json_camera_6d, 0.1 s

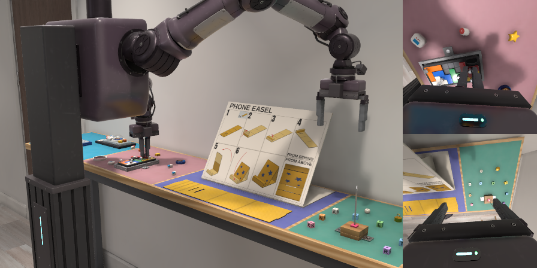R 379 -27 1216, 1 98 20, 71 14 -69, 110. L -230 79 1814, 1 98 20, 87 -11 48, 10. Base. Camera 1285, -1 -98 -20
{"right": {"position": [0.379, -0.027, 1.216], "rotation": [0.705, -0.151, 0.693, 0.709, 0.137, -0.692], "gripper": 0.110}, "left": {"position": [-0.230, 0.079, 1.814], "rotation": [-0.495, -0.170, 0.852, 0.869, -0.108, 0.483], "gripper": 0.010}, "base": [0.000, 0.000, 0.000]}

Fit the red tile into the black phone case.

{"right": {"position": [0.379, -0.027, 1.216], "rotation": [0.705, -0.151, 0.693, 0.709, 0.136, -0.692], "gripper": 0.110}, "left": {"position": [-0.230, 0.082, 1.814], "rotation": [-0.494, -0.170, 0.852, 0.869, -0.108, 0.483], "gripper": 0.000}, "base": [0.000, 0.000, 0.000]}
